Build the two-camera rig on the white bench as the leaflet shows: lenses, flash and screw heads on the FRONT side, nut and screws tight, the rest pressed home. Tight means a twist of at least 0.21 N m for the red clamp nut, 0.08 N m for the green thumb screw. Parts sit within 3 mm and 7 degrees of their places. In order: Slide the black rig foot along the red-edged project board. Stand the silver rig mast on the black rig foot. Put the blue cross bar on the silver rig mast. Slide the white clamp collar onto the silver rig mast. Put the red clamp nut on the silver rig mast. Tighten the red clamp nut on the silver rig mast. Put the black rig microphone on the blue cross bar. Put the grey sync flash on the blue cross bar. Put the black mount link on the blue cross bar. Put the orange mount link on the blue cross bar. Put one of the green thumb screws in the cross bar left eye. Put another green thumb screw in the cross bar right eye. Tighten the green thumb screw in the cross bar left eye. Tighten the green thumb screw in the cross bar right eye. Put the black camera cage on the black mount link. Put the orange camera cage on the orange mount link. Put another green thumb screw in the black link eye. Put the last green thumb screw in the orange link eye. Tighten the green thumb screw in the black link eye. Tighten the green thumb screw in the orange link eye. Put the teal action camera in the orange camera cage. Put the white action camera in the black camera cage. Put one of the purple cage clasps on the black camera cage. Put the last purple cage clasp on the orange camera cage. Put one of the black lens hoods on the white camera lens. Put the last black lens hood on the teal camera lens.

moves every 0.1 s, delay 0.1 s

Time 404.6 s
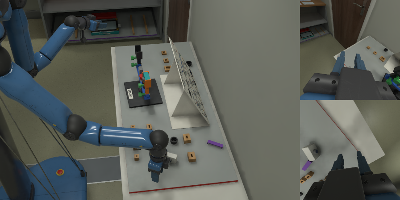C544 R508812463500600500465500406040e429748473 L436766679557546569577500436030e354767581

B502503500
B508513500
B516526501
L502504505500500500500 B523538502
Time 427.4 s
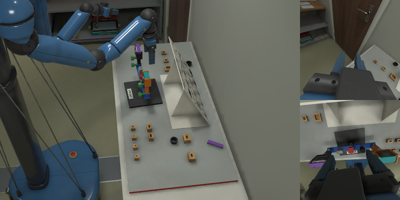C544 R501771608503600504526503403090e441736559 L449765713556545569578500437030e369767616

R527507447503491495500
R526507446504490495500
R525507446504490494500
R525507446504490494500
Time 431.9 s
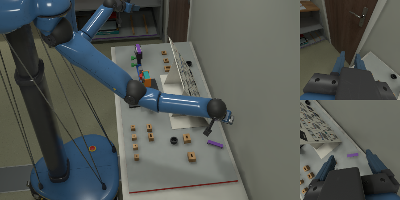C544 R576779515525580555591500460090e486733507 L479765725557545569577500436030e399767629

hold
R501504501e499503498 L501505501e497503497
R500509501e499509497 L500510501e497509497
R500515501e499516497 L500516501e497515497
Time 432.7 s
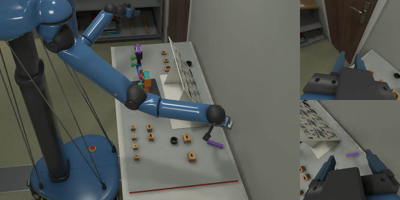C544 R576789516524580555591500460090e486742507 L480775725557545569577500436030e399776628

R500520501e499521498 L501521501e497520497
R500520501e499520498 L500521501e497520497
R501521501e499520498 L500522501e497520497
R501521501e499520498 L501522502e498520497
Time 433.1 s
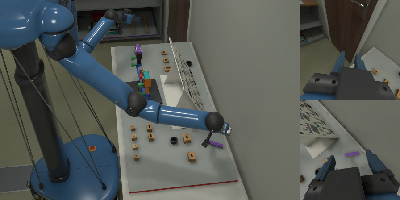C544 R576799516524580555591500460090e486751507 L480784725557545569577500436030e399785628

R501521501e499520498 L502522502e498520498
R501521501e499520498 L501521501e498520498
R501521501e499521498 L500521501e497520497
R500521501e499521498 L500522501e497520497
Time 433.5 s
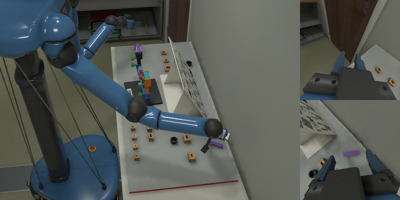C544 R576808516524580555591500460090e486760507 L480794725557545569577500436030e399794628

R500521501e499520498 L501522501e498520498
R501520501e499520498 L501521501e498520498
R501517501e500520498 L501518501e499520499
R501512501e499517498 L501512501e499517499
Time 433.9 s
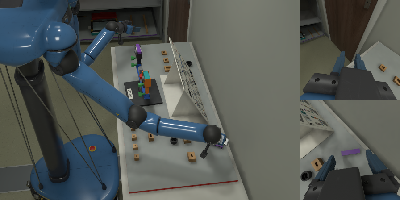C544 R576817516524580555591500460090e486769507 L480803725557545569577500436030e399803628

Re499509498 L501506502e499509499
hold
hold
hold
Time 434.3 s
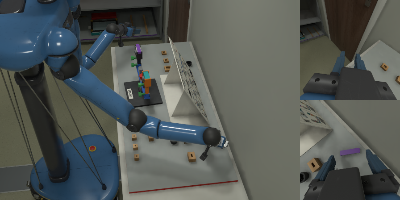C544 R576820516525580555591500460090e486773507 L480805725557545569577500436030e399808629

hold
R504514509
R506525517
R507525518 L501502501
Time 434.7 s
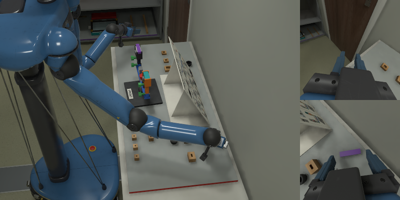C544 R578825519524580555592500460090e487773509 L480805725557545569577500436030e399807629

R506519514
R504511508
hold
R500501501
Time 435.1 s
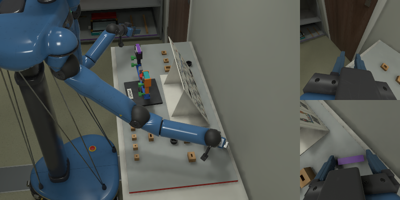C544 R579830523524580555592500460090e488771510 L480805725557545569577500436030e399807629

R500501501500500500472
hold
hold
hold
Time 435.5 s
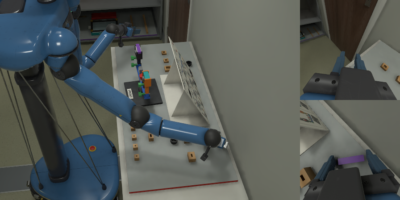C544 R579830523524580555592500460088e488771510 L480805725557545569577500436030e399807629

hold
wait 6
R500501500
hold
hold
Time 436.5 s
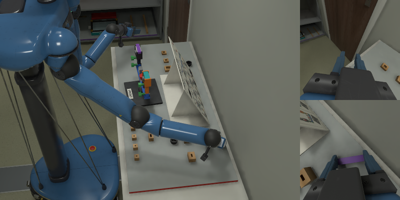C544 R579830523524580555592500460073e488771510 L480805725557545569577500436030e399807629

R501501501
hold
R501497501e500495498 L501498501e497496497
R501490501e500489498 L501491501e497489497
R501483501e500482498 L500484501e498482497
